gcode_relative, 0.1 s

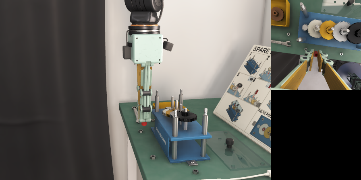R 659 -519 84, 1 0 -100, -100 1 -1, 15. Base. Camera -143 -348 370, 95 -17 -25, -18 -98 0

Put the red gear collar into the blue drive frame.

G91 G1 X1.0 Y-9.2 Z20.6 A0.0 B0.0 C0.0 S0.5
